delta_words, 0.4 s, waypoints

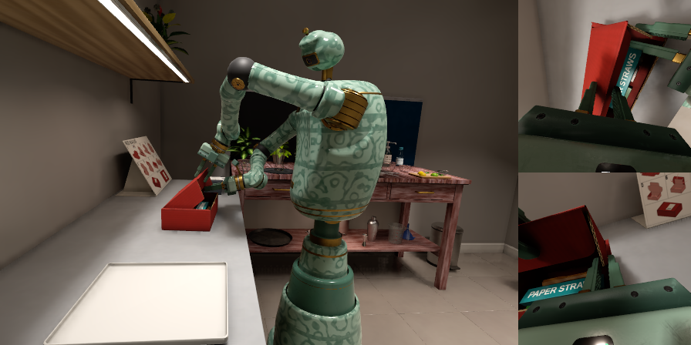R -201 286 1210, -97 23 -3, -3 1 100, 14. L -211 220 1116, -47 88 -1, 88 47 3, 28. Base. Camera 384, 1 17 99, 100 -5 0

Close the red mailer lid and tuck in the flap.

R right 12 up 2 tipaway 0 open 1 L left 1 down 3 tipaway 0 close 2 B500500500
